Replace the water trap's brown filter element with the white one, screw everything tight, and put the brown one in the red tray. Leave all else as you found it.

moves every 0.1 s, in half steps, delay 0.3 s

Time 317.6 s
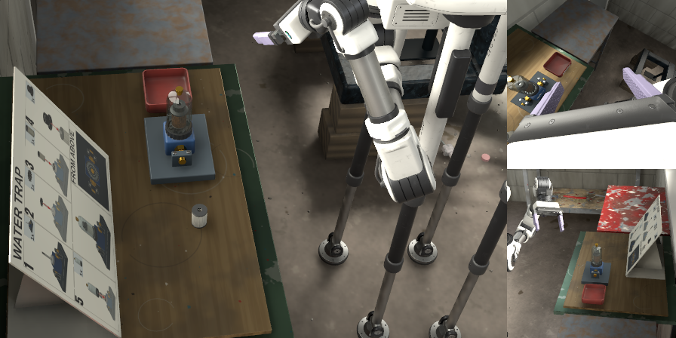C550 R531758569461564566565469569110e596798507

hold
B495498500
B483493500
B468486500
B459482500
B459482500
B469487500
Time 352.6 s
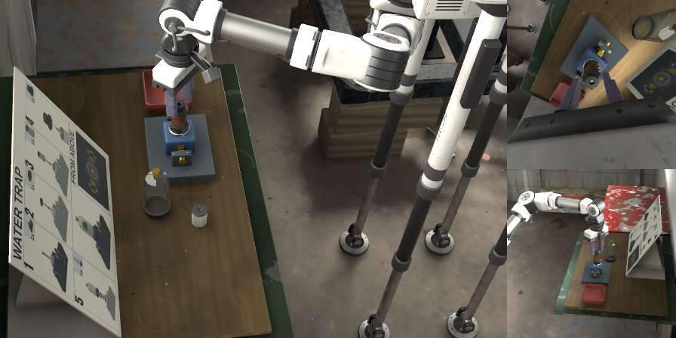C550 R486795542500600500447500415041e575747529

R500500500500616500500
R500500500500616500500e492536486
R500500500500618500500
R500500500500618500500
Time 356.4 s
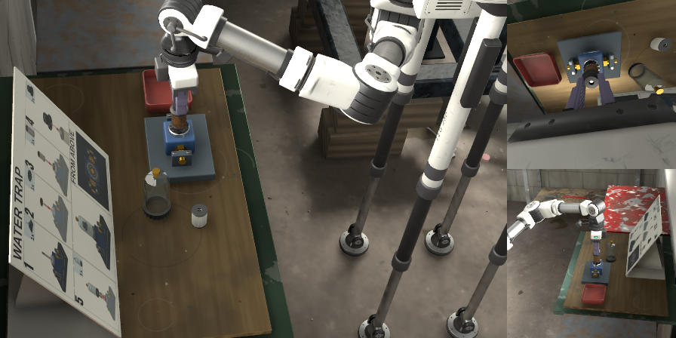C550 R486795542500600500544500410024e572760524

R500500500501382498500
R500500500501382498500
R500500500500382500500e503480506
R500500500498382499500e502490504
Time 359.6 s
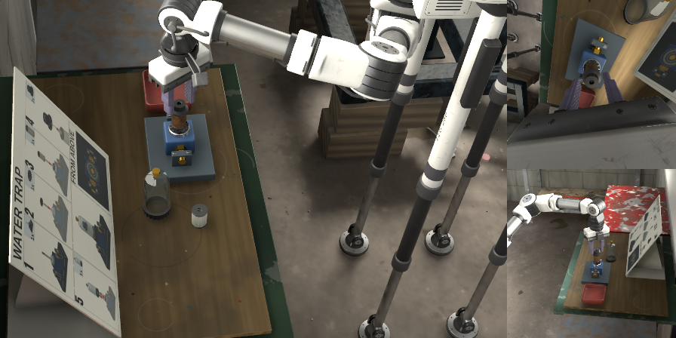C550 R486795542501600500414501449041e573752526

R500502500500618500500
R500502500502618501500
R500500500502618501500e499510497
R500500500499616502500e503498499
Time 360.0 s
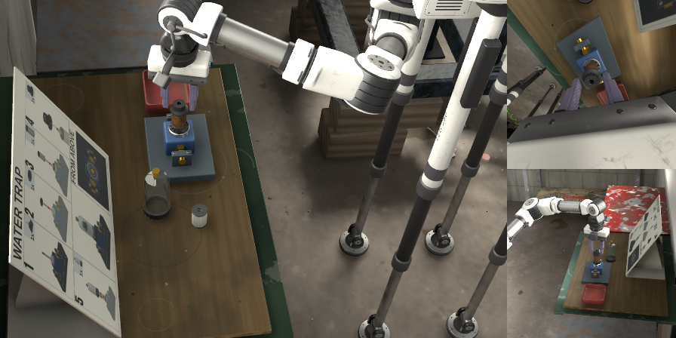C550 R486795542501600500402501519041e572757525

R500498500499616502500
R500500500500618500500e500500500
R500500500500618500500e502496501
R500500500500618500500
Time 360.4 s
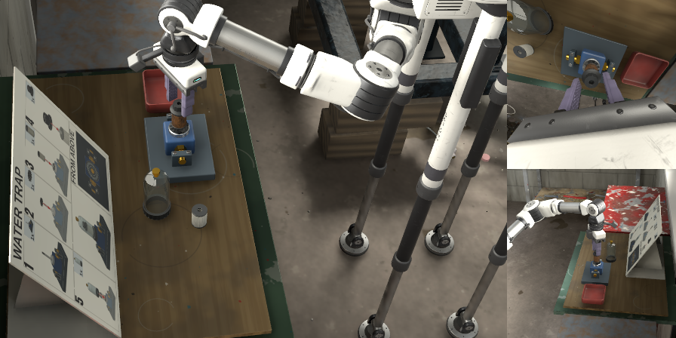C550 R486795542500600500447500585041e571760524

R500500500500618500500e500500500
R500502500500618500500e502496501
R500500500500618500500
R500498500500618500500e500500500
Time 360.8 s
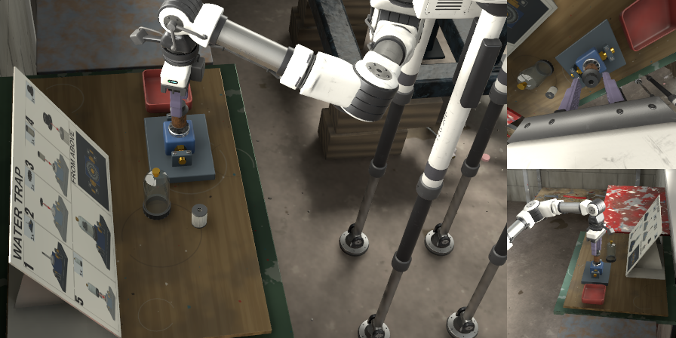C550 R486795542500600500537500593041e571761524

R500500500500618500500e502496501
R500500500500616500500
R500500500500618500500e500500500
R500500500500618500500e502494501
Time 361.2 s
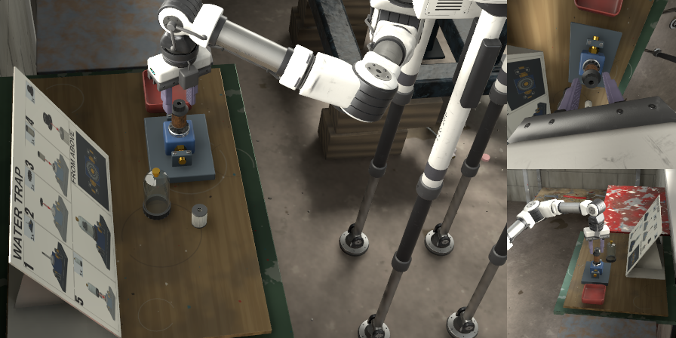C550 R486795542500600500594500535041e571760524

R500500500500618500500
R500500500500618500500e500500500
R500500500500618500500e501492503
R500500500500616500500
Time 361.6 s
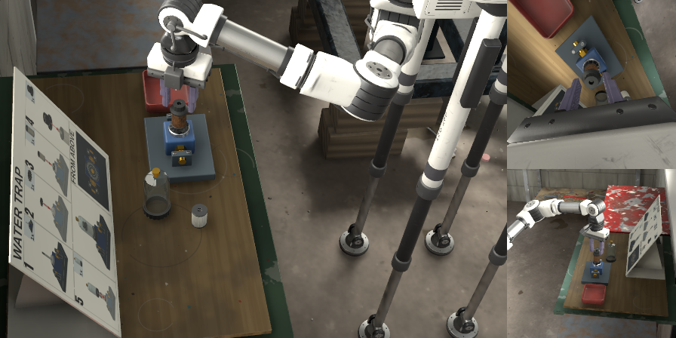C550 R486795542500600500594500465041e571760524

R500500500500616500500
R500500500500610500472
R500500500500576500500
R500500500500536500500
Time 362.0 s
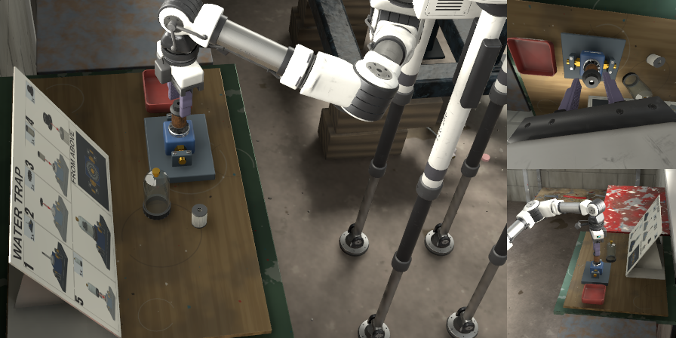C550 R486795542500600500528500404041e571762524

R500500500500510500500
hold
hold
hold
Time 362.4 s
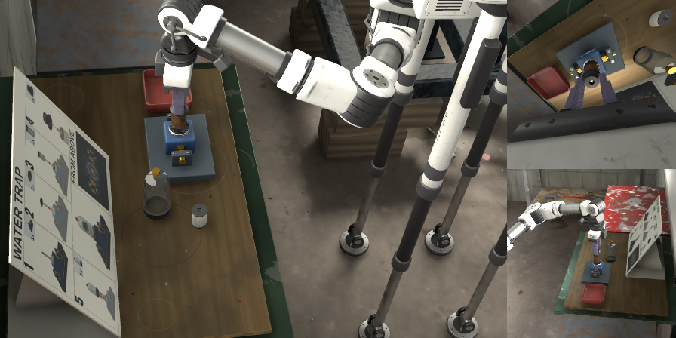C550 R486795542500600500493500400024e570764523

hold
R500500500500454500500
R500500500500408500500
R500500500500384500500
R500500500500382500500
R500500500500382500500e509468508
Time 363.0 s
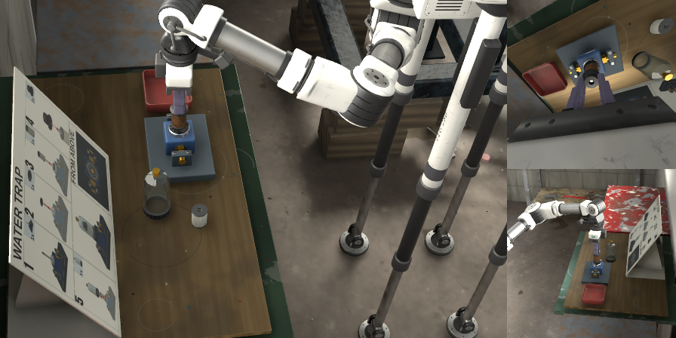C550 R486795542500600500513500401024e570763523

R500500500500382500500
R500500500501382498500
R500500500501382498500
R500500500500382500500
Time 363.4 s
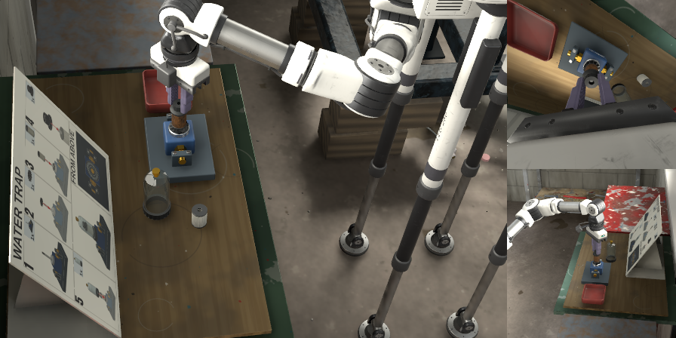C550 R486795542500600500587500451024e573757525

R500500500500382500500e505482507
R500500500500382500500e501492503
R500500500501382498500e501494503
R500500500501382498500e498502499
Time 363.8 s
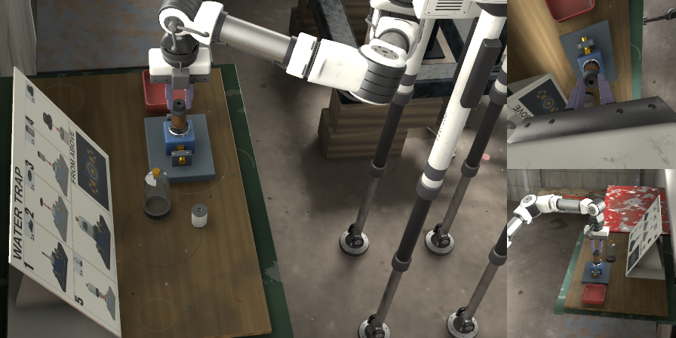C550 R486795542500600500595500531024e574752527

R502500501501382498500
R502500501501382498500e497506498
R502500501501382498500
R502500501501382498500e497506498
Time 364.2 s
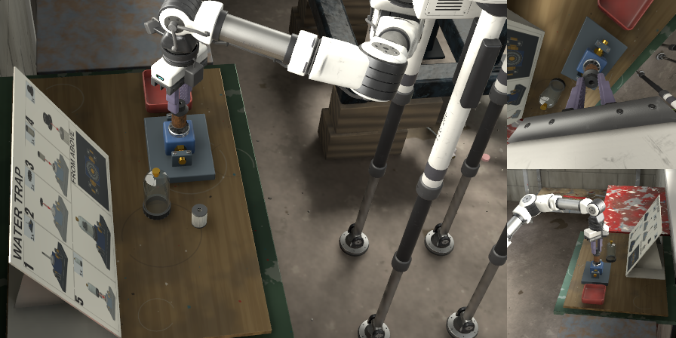C550 R485795542500600500541500591024e574751527

R502500501501382498500e498504499
R502500501501382498500
R502500501500382500500e500500500
R502500501500382500500
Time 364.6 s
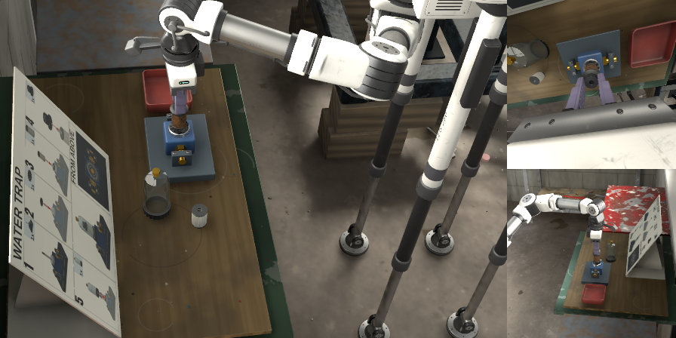C550 R485795542500600500460500592024e574751527

R502500501501384498500e496512495
R502500501501382498500
R501500503501382498500e499498502
R502500501500382500500e498502499
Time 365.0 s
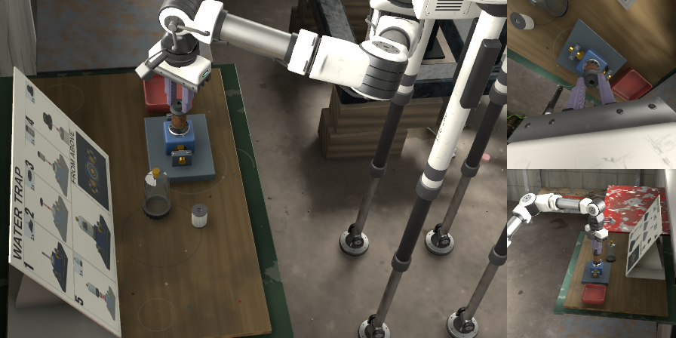C550 R486795542500600500406500533024e574751527

R501500503501382498500
R501500503501382498500
R501500503500390500517
R500500500501430498500
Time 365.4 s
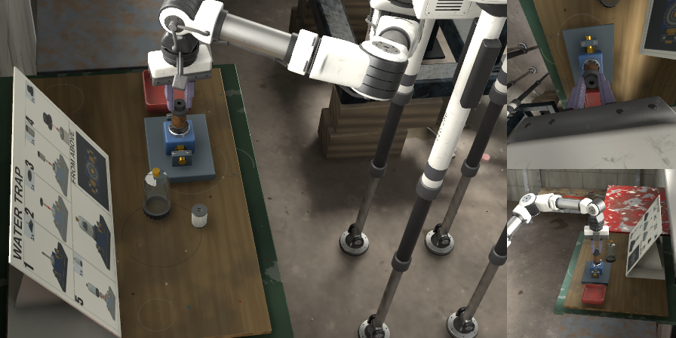C550 R486795542500600500412500453024e574750527

R500500500501472498500
hold
hold
R500500500500500500500
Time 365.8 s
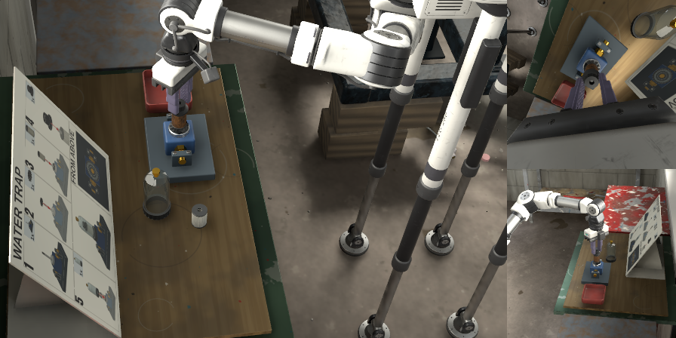C550 R486795542501600500447500415041e575746529

R500500500500506500500
R500500500500544500500e499520490
R500500500500584500500
R500500500500606500500
R499500502500612500500
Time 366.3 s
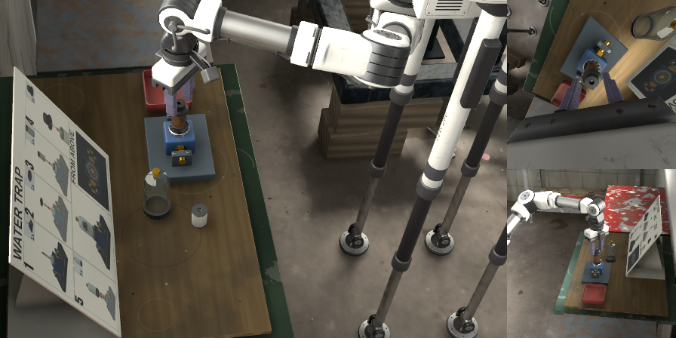C550 R486795542501600500439500421041e575747529

R500500500500612500500
R500502500502612501500
R500500500502612501500
R500500500499612502500
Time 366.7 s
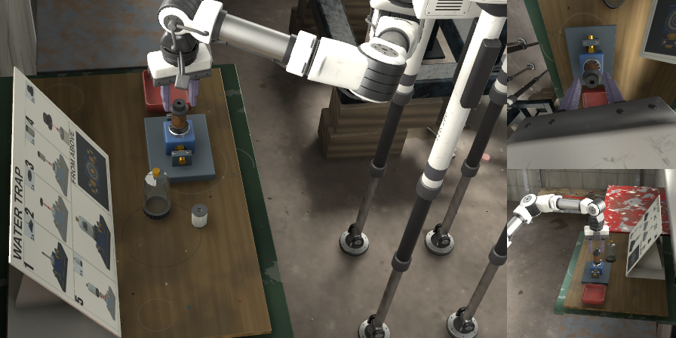C550 R486795542501600500401501486041e573753526

R500500500499612502500
R500502500500612500500
R500500500500612500500e495514497
R500500500500612500500e500502500
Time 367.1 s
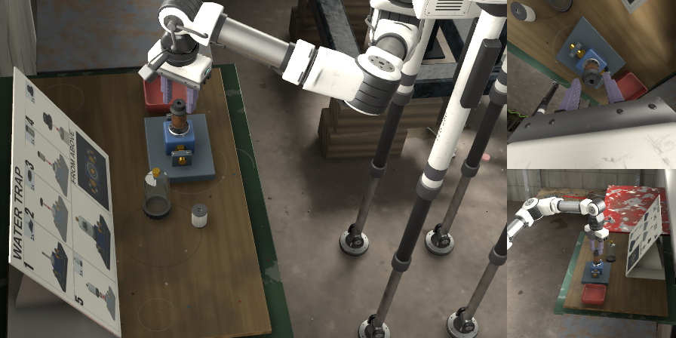C550 R486795542500600500420500560041e572758524

R500500500500612500500
R500500500500610500500e500498500
R500502500500610500500e502494501
R500500500500612500500
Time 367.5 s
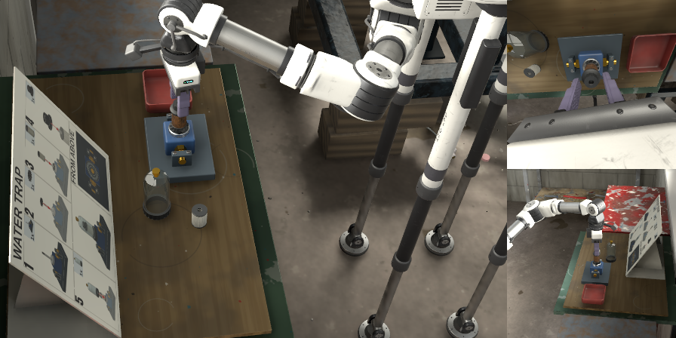C550 R486795542500600500477500597041e571760524

R500500500500612500500e499512497
R500500500502612501500e502496501
R500500500500612500500
R500500500500612500500e500502500
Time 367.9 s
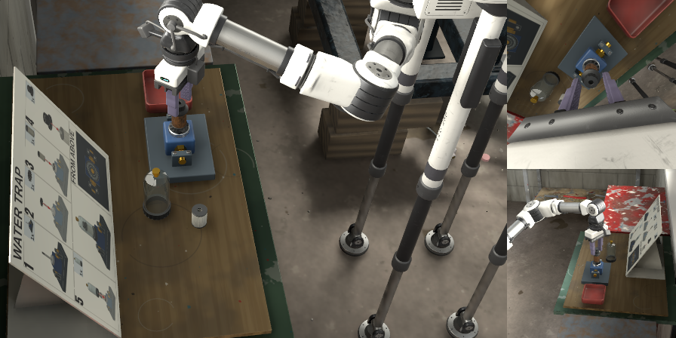C550 R486795542500600500560500580041e571761524

R500500500500612500500e502494501
R500500500500612500500
R500500500500612500500
R500502500500612500500e502498501
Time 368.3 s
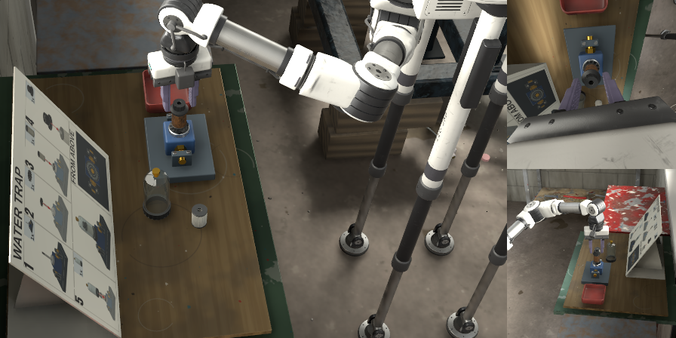C550 R486795542500600500597500524041e571761524

R498502499500612500500e503490502
R500498500500612500500
R500500500500612500500e502496501
R500502500500604500472
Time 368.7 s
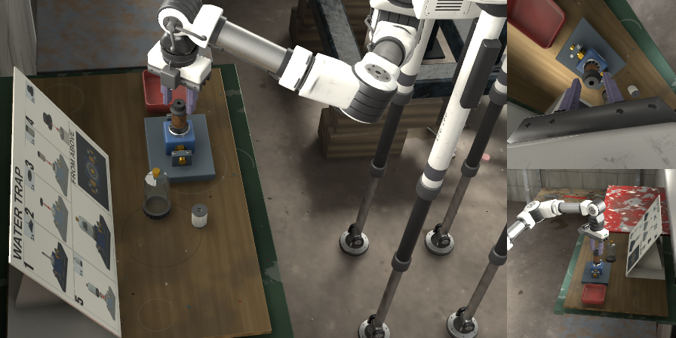C550 R486795542500600500585500448041e571761524

R500500500500570500500e502496501
R500500500500534500500
R500500500500510500500
hold
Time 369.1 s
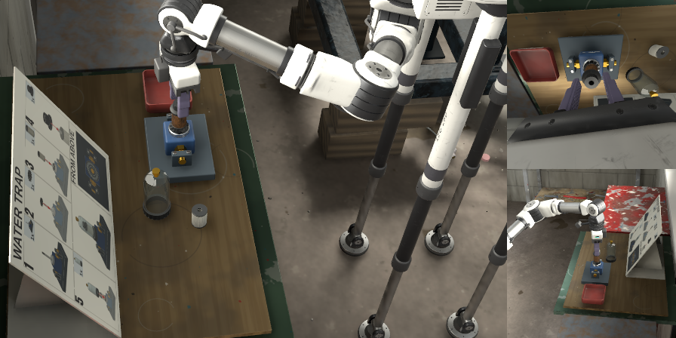C550 R486795542500600500527500404041e571760524

hold
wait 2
R500500500500454500500
R500500500500408500500
R500500500500384500500
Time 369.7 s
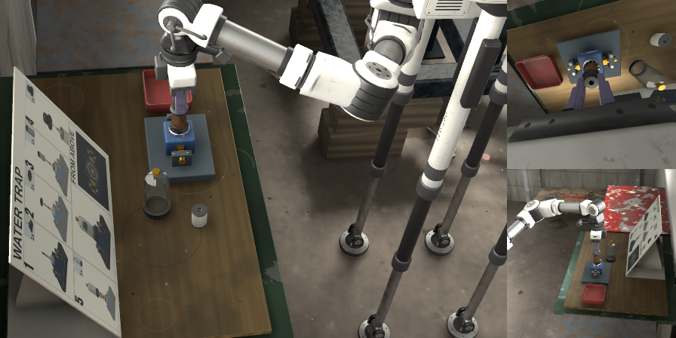C550 R486795542500600500519500402024e571760524

R500500500500384500500
R500500500500384500500
R500500500500384500500e509466512
R500500500500382500500
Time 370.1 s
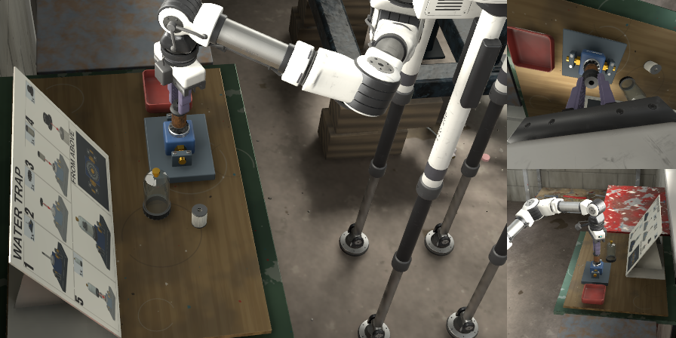C550 R486795542500600500572500431024e572756525

R500498500500382500500e502492504
R500498500500382500500
R500498500500384500500e498508496
R500498500500382500500
